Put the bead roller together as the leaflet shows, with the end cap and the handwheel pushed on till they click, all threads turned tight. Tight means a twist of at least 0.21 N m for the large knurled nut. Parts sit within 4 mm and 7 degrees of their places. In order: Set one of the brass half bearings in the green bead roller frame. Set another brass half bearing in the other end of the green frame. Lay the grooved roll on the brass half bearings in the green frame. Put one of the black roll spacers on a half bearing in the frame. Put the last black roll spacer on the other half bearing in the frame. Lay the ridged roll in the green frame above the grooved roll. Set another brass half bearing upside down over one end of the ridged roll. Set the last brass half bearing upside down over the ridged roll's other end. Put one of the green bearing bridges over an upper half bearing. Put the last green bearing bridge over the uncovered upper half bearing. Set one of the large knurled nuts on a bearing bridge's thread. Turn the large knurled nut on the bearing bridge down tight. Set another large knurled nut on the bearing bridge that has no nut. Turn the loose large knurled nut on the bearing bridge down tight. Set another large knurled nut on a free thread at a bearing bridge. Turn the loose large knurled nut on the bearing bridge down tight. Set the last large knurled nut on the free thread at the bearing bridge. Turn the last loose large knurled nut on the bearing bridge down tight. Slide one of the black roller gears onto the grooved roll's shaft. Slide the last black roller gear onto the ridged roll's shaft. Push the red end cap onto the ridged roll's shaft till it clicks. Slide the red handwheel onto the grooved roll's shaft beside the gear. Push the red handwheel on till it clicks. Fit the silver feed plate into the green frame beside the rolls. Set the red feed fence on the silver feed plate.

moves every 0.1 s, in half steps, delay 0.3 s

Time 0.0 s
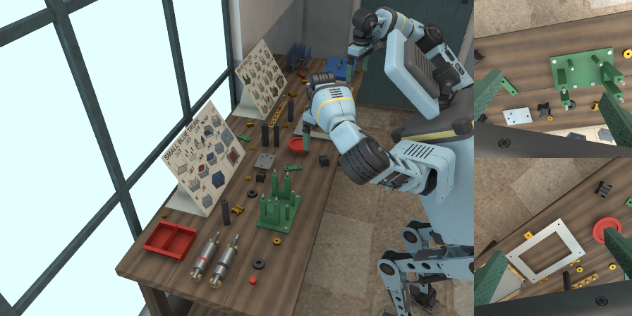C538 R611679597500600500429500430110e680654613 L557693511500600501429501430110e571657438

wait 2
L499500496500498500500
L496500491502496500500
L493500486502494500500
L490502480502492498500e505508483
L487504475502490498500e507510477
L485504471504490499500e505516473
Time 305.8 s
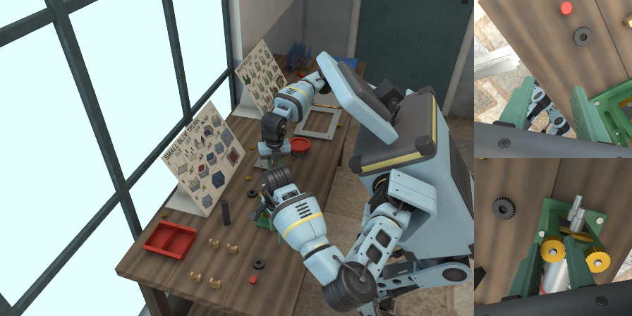C538 R521735523501600501599499511026e575668576 L515722435500600500462500593042e551699374

R500502500
hold
R498486500500492502517
R496458501495480503500
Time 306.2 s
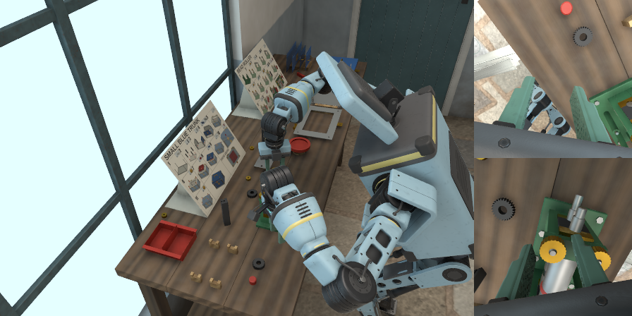C538 R521736523501600501600499510042e575669576 L515722435500600500462500593042e551699374

R483450505491458504500
R461468511488430508500
R451492513487412514500
R451506513486408518500
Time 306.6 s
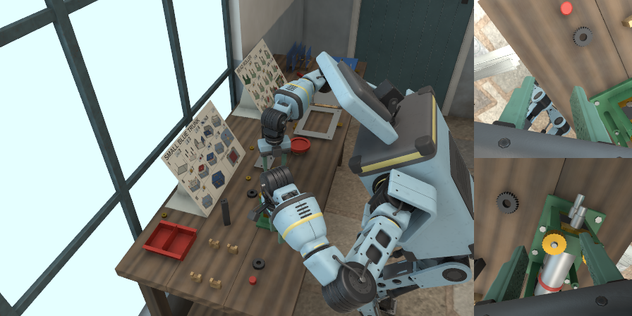C538 R519729524499600497597502526059e576668578 L515722435500600500462500593042e551699374

R455514511488408520500e491542525
R459520510489408524500e491540523
R464524507489408526500e493544525
R470530506490408529500e495548527
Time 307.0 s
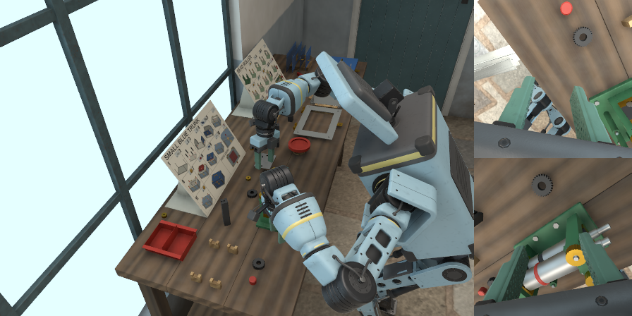C538 R510729526494599486566514574059e574674581 L515722435500600500462500593042e551699374

R473532505493410533500
R475536505495412538500
R479538502494414540500
R483542503496414542500
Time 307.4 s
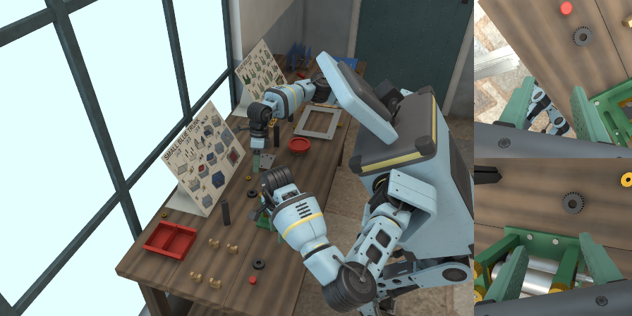C538 R502736528488595471492528596059e572687588 L515722435500600500462500593042e551699374

R486548499497416544500
R488556500498416549500
R492556498500432543500
R496552499501458527500
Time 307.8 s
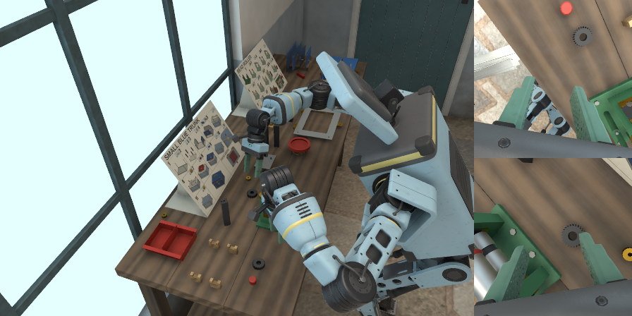C538 R499743528483590460436521574059e572695592 L515722435500600500462500593042e551699374

R500538498500480512500
R500520500499492504500
R500504500500498502500
hold
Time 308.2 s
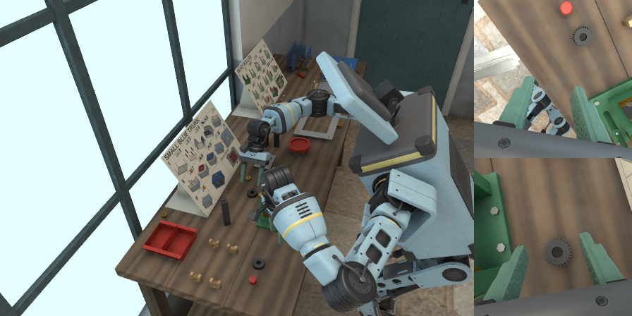C538 R497756528480585451408500539059e573709596 L515722435500600500462500593042e551699374

hold
R502518500
R502538500
R502546500
